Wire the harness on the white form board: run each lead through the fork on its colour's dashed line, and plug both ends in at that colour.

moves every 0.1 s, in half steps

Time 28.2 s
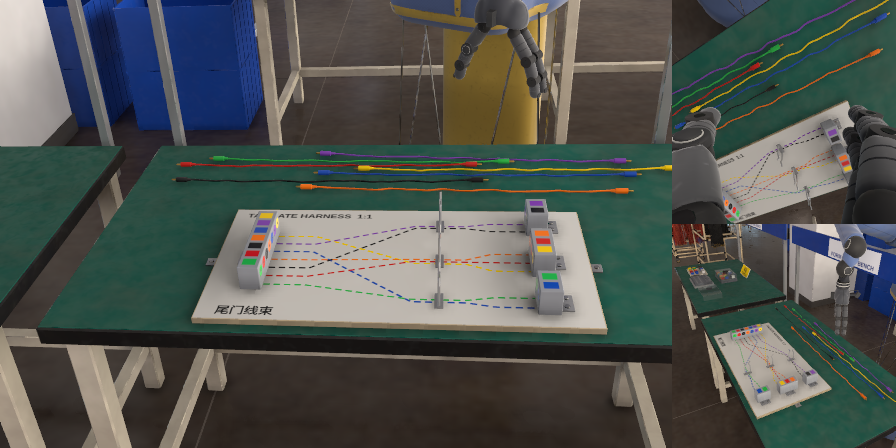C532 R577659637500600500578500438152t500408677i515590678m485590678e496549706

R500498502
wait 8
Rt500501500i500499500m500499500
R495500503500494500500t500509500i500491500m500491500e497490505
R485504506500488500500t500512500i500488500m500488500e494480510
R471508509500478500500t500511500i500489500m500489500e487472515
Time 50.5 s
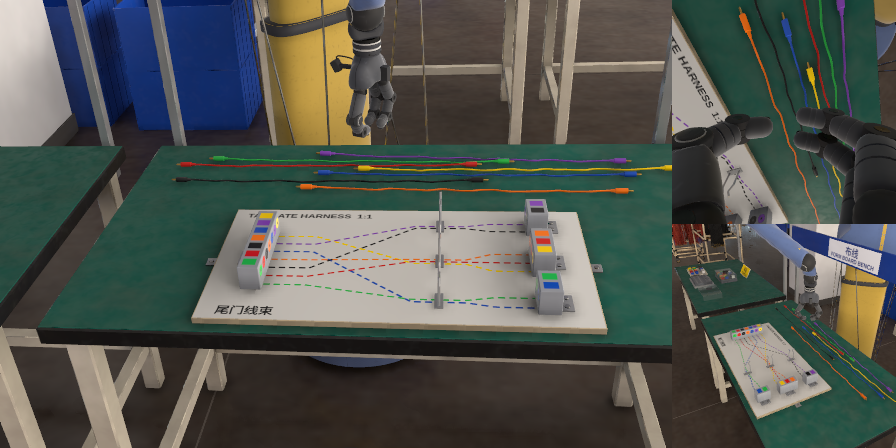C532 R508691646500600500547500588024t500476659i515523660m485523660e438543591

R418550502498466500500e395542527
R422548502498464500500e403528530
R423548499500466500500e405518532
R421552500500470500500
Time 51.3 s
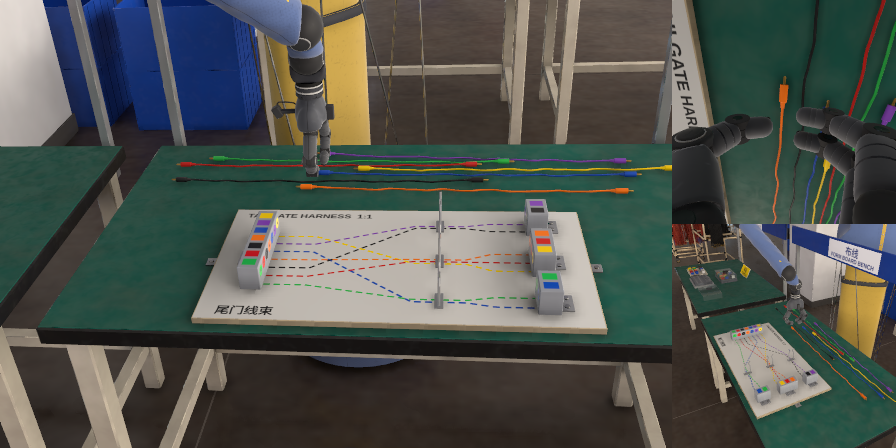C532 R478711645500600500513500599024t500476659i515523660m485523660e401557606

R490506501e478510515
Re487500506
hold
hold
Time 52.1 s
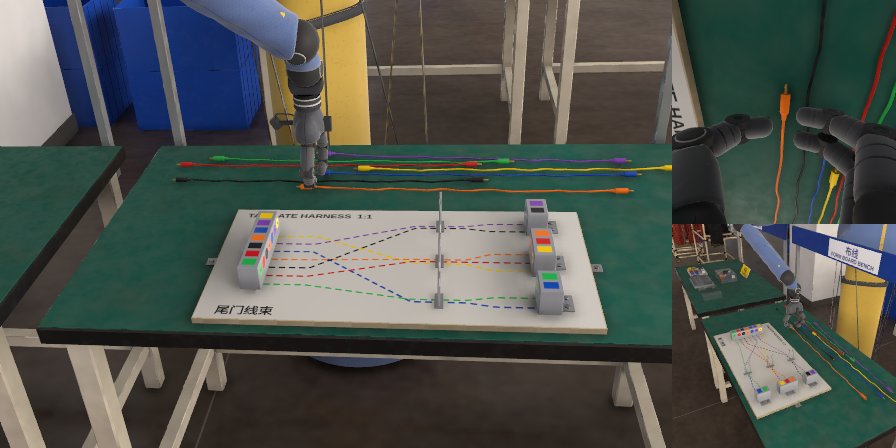C532 R477718645500600500514500599024t500476659i515523660m485523660e397564609

R498530502
R500520504500502498500
R502514502
R500512502
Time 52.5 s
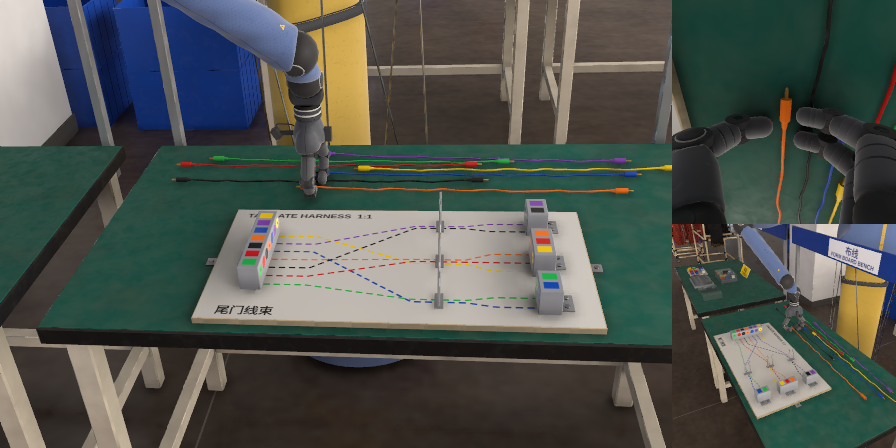C532 R477723645500600500515500599024t500476659i515523660m485523660e398568609

hold
hold
Rt500505500i500496500m500495500
hold
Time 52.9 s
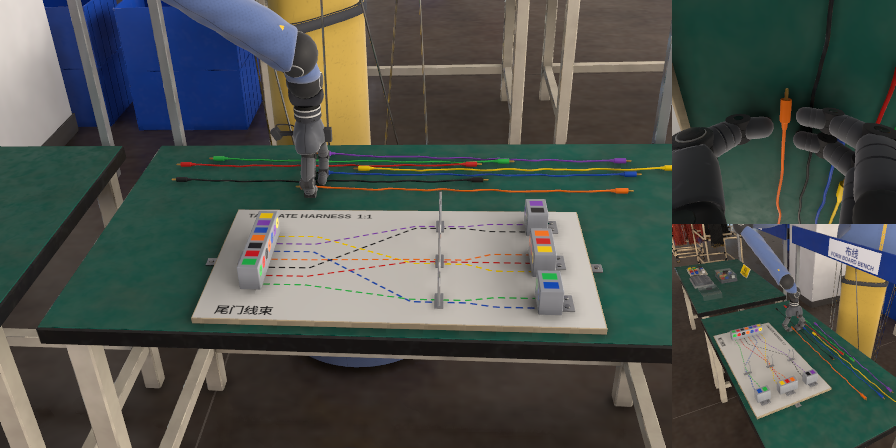C532 R477723645500600500515500599023t500477658i515522660m485522660e397568609

hold
Rt500503501i500496501m500496501
Ri500496501m500496501
Rt500502501i500496501m500496501
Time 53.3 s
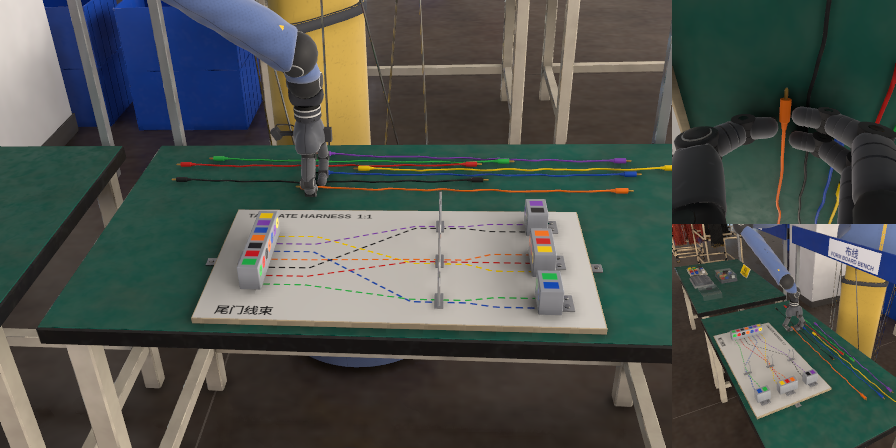C532 R477723645500600500515500599012t500482658i515517660m485517660e397568609

Rt500503500i500496500m500495500
Rt500504500i500495500m500495500
Rm500495500
Rt500503500i500496500m500495500
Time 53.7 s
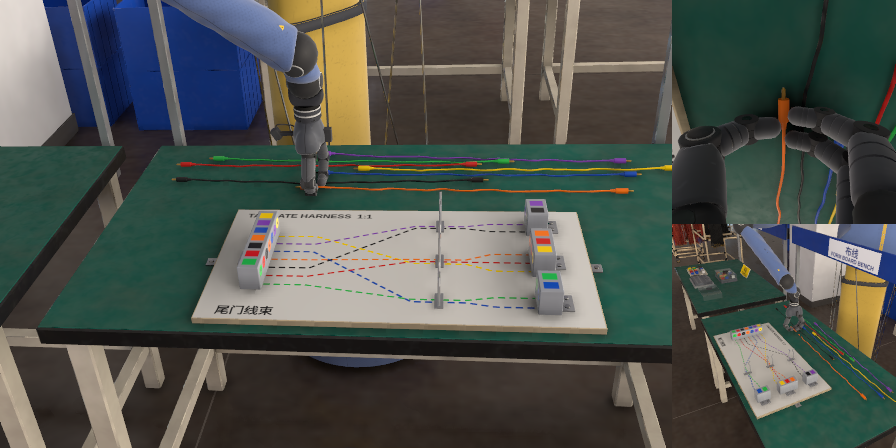C532 R477723645500600500515500599005t500485658i515513659m485512660e397568609

Rt500498500i500501500m500495500
Rm500495500
Rm500495500
Ri500501501m500495500
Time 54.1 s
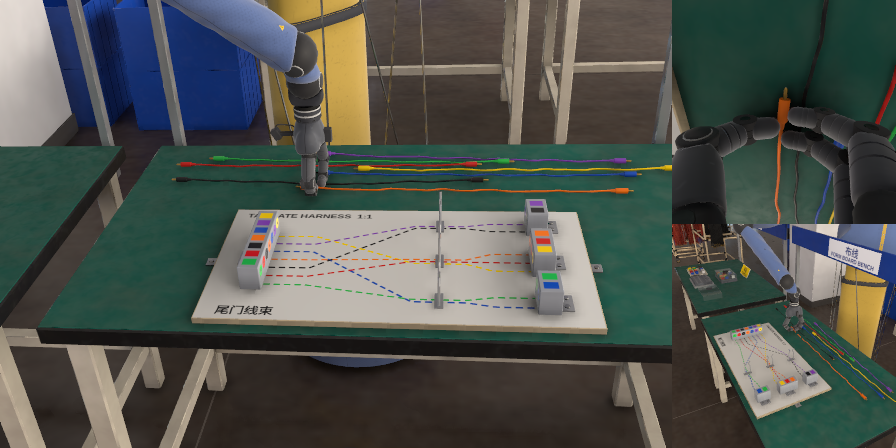C532 R477724645501600500515500599004t500484658i515513659m485507660e397568609

hold
Rt500502500m500499500
Rt500506498i500497499m500497498
Rt500511495i500493497m500493496
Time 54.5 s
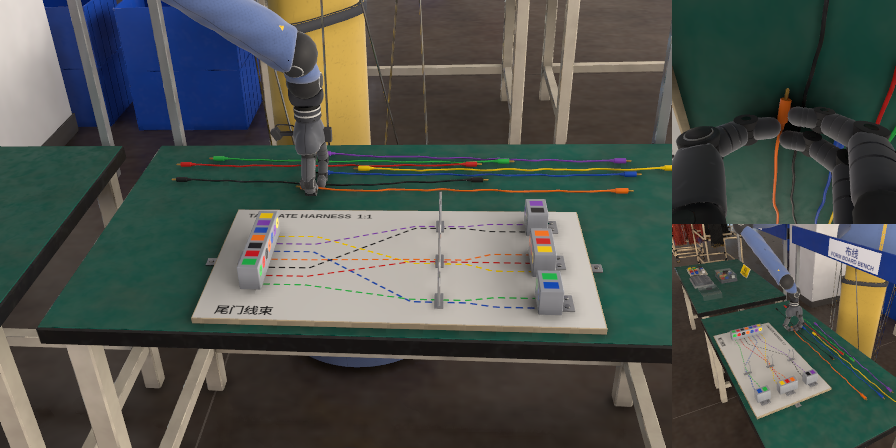C532 R477724645501600500515500599002t500485658i515513659m485506660e397568609

R498500502t500512494i500491496m500491495
R498492502
R500484502
R500480504t500509495i500492497
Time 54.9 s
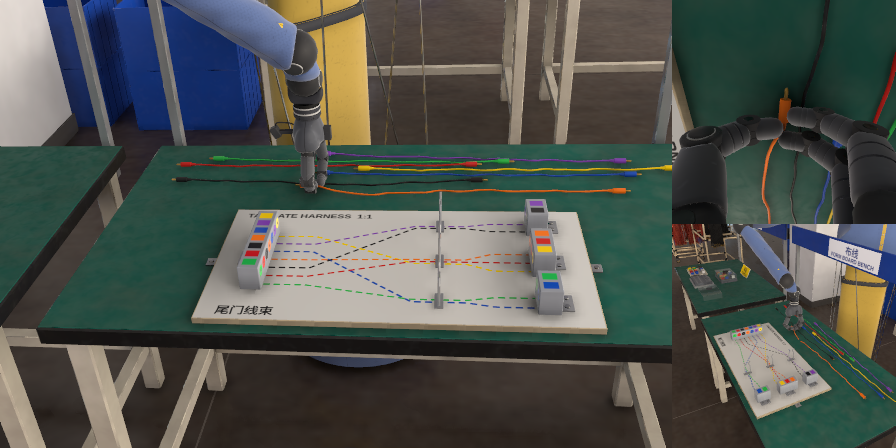C532 R476722645500600500515500599000t500487657i515512659m485504659e397567610

R500476504t500506497i500495499m500495498
R500474502t500504498i500496499m500497499
R500478502
R502488502i500495498m500496498
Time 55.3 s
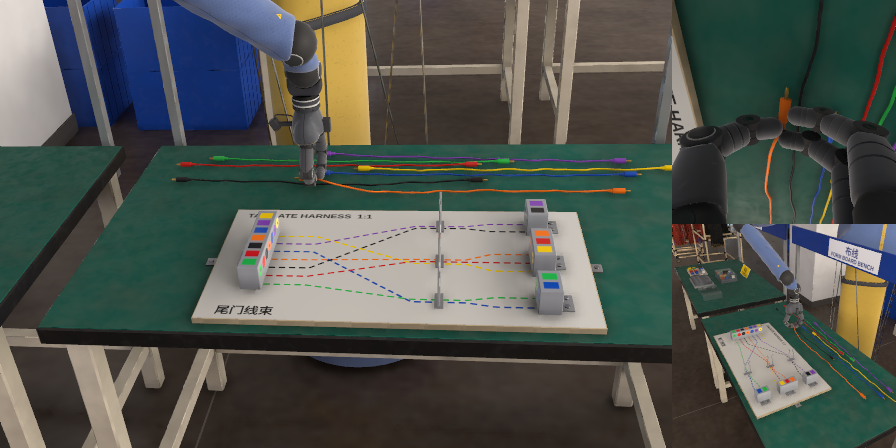C532 R476717645500600500515500599000t500487658i515513660m485505660e395565610

hold
R500498502
Rt500505497
R500494502t500507496i500494497m500494497
R500488500t500508496i500493497
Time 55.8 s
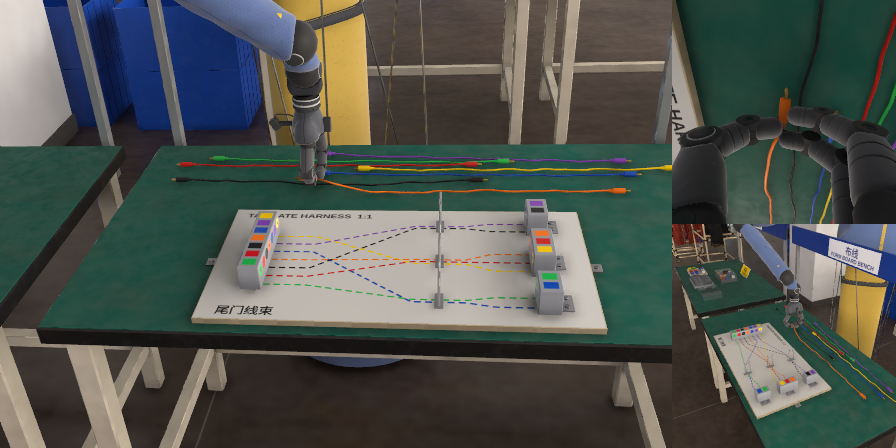C532 R477717645500600500515500599000t500487658i515513660m485505660e395565610

R501478490500498502500
R503468477
R509460461500498502500i500493497m500493496
R515456440e498466496
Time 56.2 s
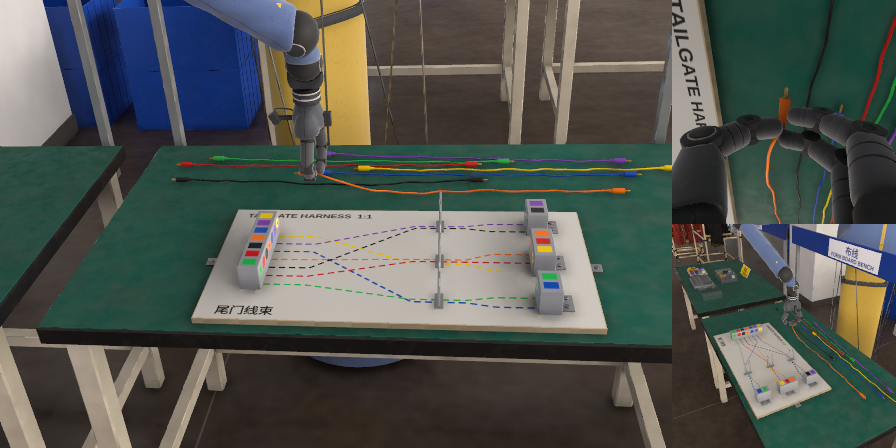C532 R477711639500600500514500599000t500487658i515512660m485505660e393561611

R517456427500498502500e498468496
R518460419t500508495e502476498
R512470416499498504500
R503482413499496504500
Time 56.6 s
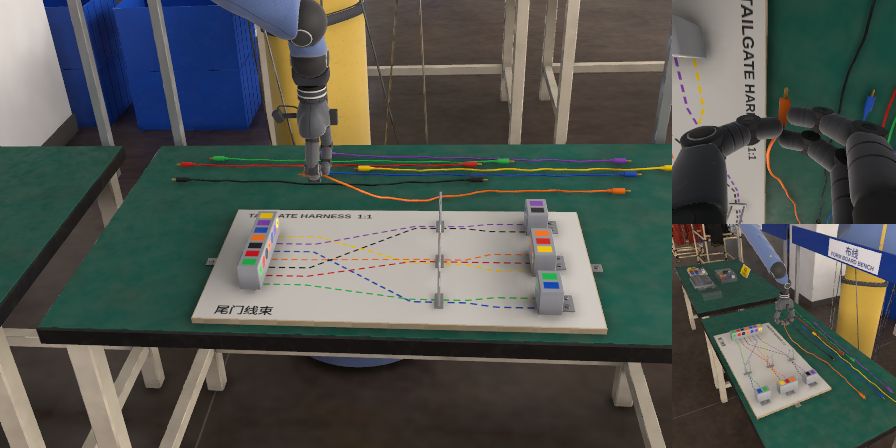C532 R480703621498600500512500599000t500487659i515512660m485504660e393555609

R497494410
R492500406500498502500
R490504404
R490504404498498502500e513496492
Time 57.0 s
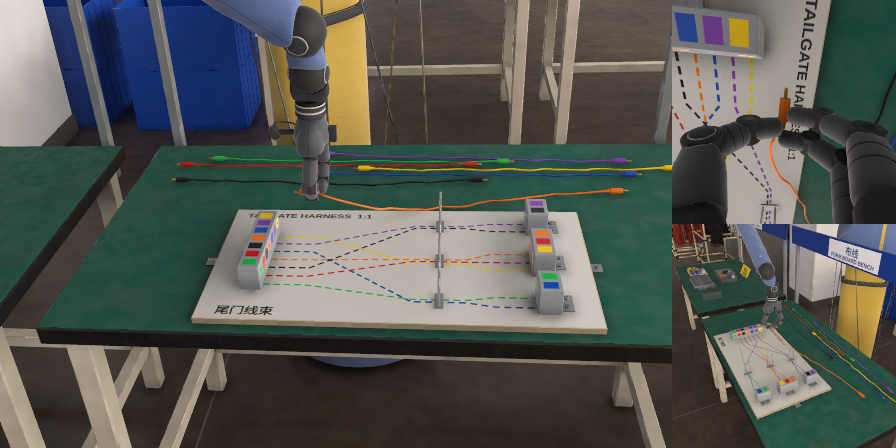C532 R479703600497600501511499599000t500487659i515512660m485504660e394554609

R490504406t500509495i500492497m500493496e517494490
R491504408498498502500e519500490
R490508417498496502500t500510494i500491496m500492495e521506489
R488514433t500509495i500493496m500493496e521504489
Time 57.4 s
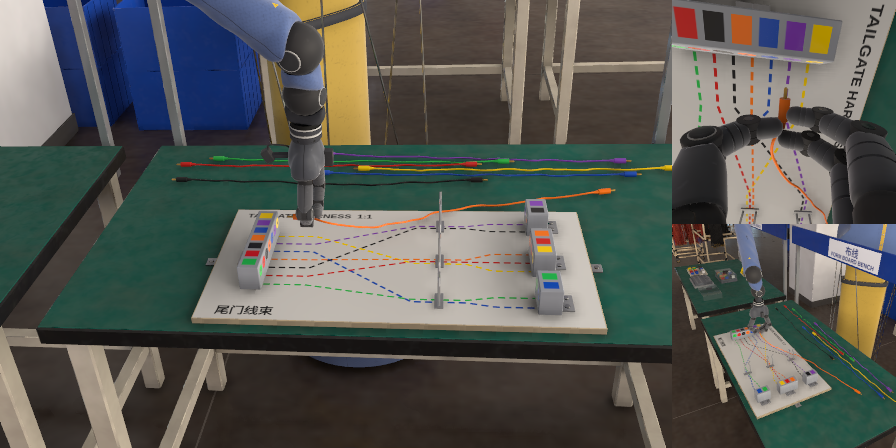C532 R476705580495600502508499600000t500487659i515512660m485504660e398553606

R486518449t500510494i500491496m500492496
R485520464t500512493i500490495m500490495
R487520477
R493514489t500509495i500493497m500493496
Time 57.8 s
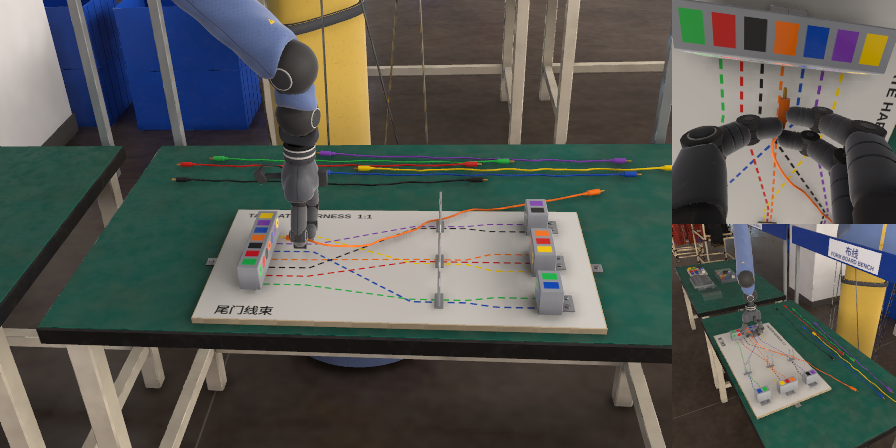C532 R473710570495600501508499600000t500487659i515511660m485504660e401555605

R496506497
R498500500
hold
hold
hold
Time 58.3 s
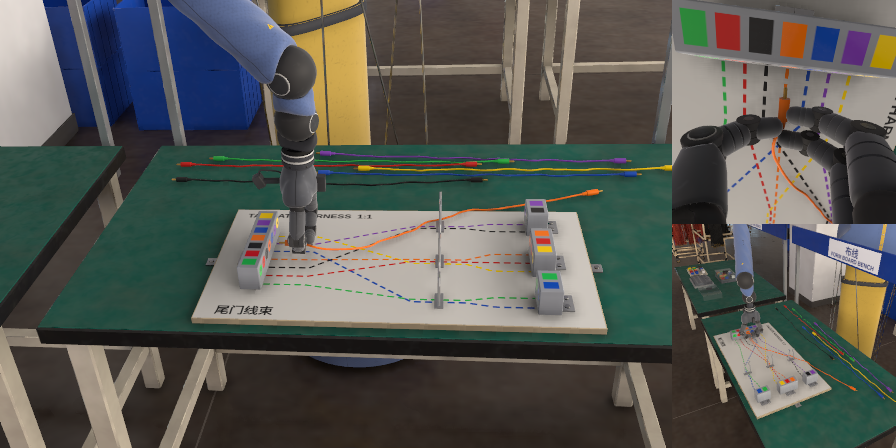C532 R473712570495600501508500600000t500487659i515512660m485504661e401555605

R494500503
R489504505500504498500
R487504506
R488502503498504496500
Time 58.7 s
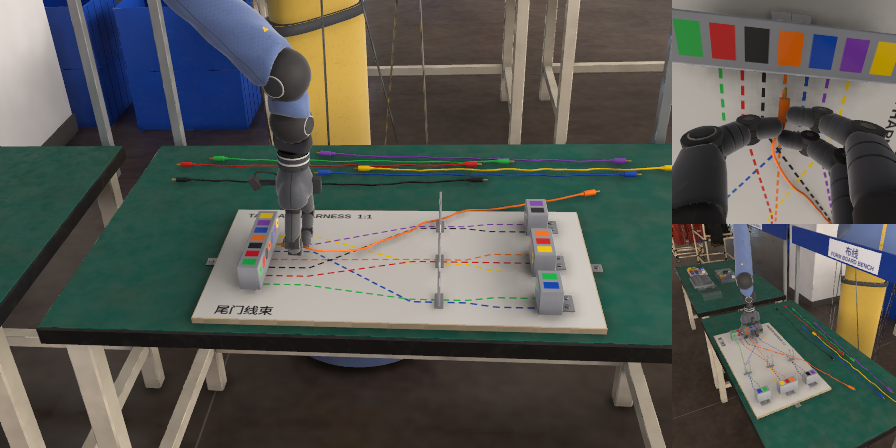C532 R470713570496600501510500600000t500487659i515512660m485504661e399556606

R494500503
hold
hold
hold
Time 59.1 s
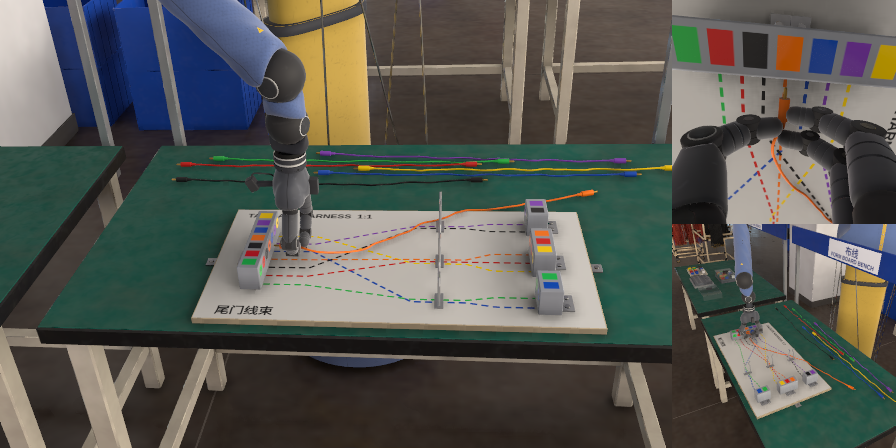C532 R470713570497600500511500599000t500487659i515512660m485504660e398556607

R497496504502500504500t500510494i500492496m500492495
R491496505503498506500
R486496504
R486496504
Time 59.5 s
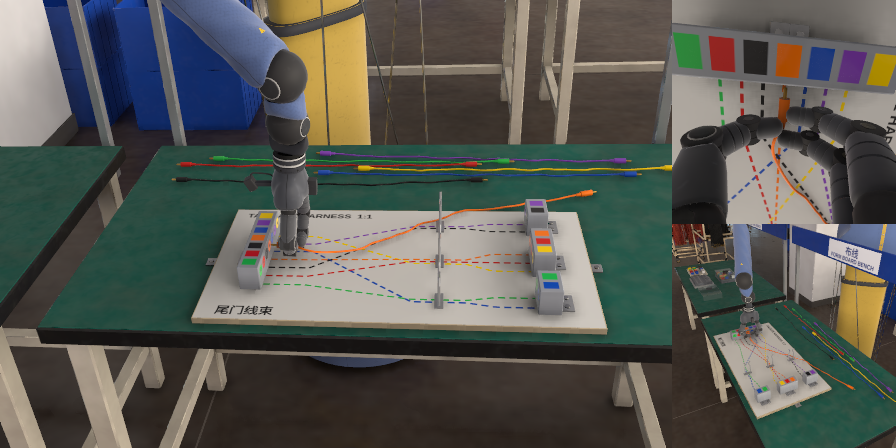C532 R468713570495600501510499599000t500487659i515512660m485504660e398556606

R483498506
R480498504
R484498504t500513492i500490495m500491494
Rt500514491i500488494m500489493
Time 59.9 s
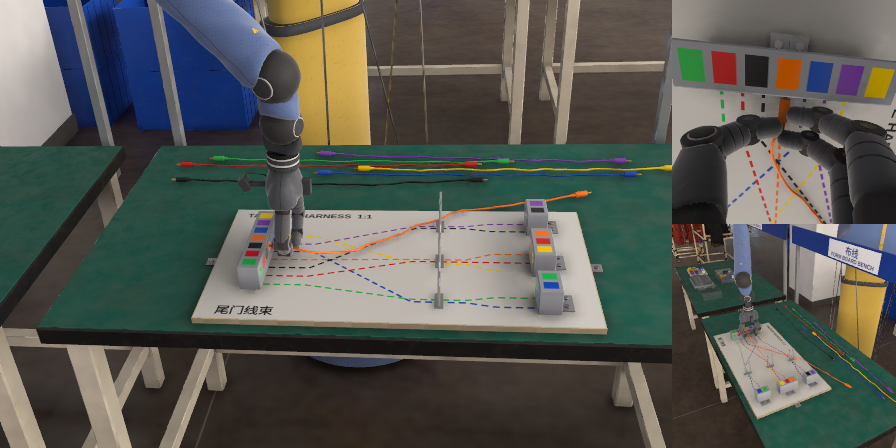C532 R466713571495600501510499600000t500487659i515512660m485503660e397555607

Rt500516490i500487493m500488492
Rt500518488i500485492m500486491
Rt500521485i500483490m500484489
R487498506
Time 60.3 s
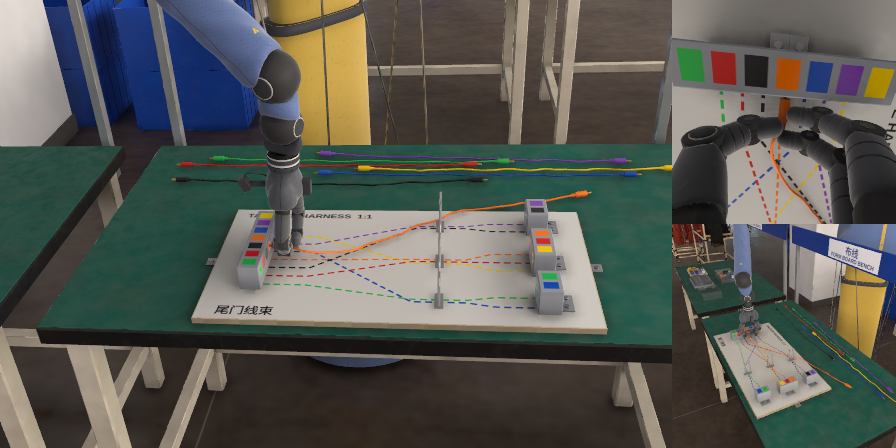C532 R466713571495600501510499600000t500488659i515512660m485503660e397555607

R479500507
R467504506
R465504506
R463504509
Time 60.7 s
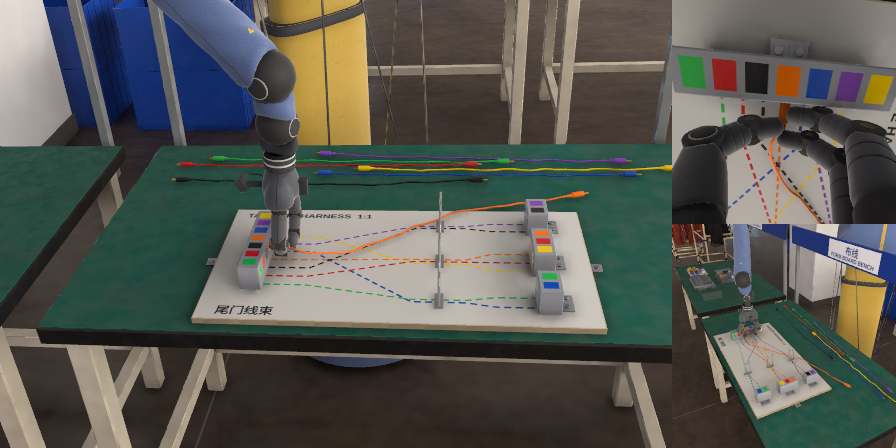C532 R464713571495600501510500600000t500488659i515512660m485503660e395555608

hold
R467506508
R469504508
R483502506
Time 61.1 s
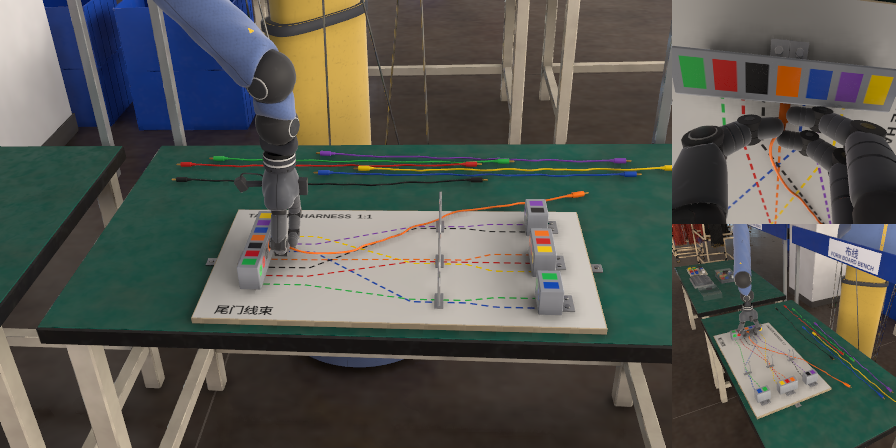C532 R464713571495600501510500600000t500488659i515512660m485503660e395555609

R497500504
R499498504
hold
hold
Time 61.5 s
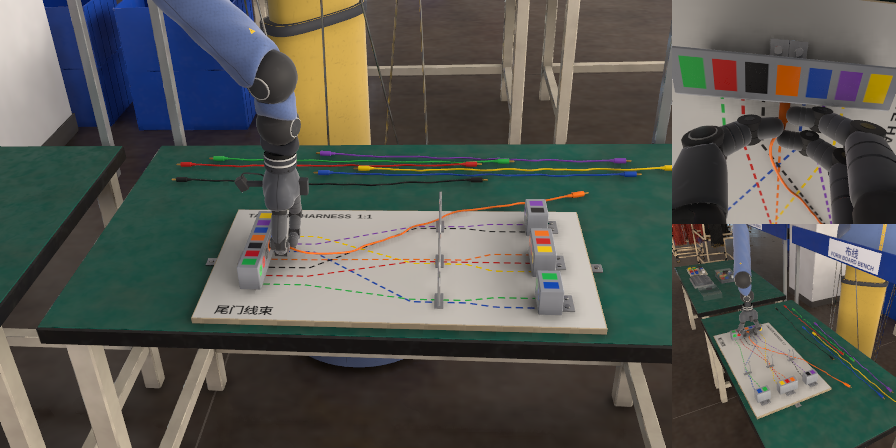C532 R464713571495600501510499599000t500488659i515512660m485503660e395555608

Rt500520486
R495498505t500513490i500489493m500493493
R497498504t500499497i500501497m500508498
Rt500490499i500510499m500518500
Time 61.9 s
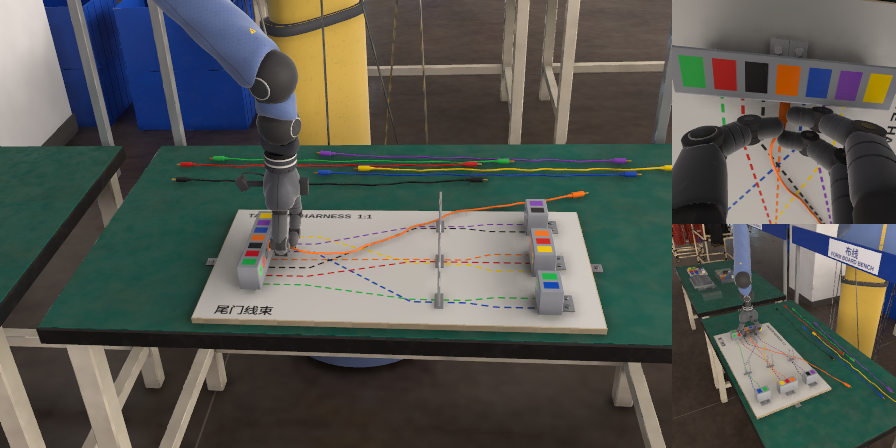C532 R464713571495600501510499599000t500488659i515512660m485503660e396555608

Rt500488500i500511500m500520501
R499496504t500487501i500511501m500516501
R502488504t500494501i500505501m500507501
R502478504t500499500m500501500
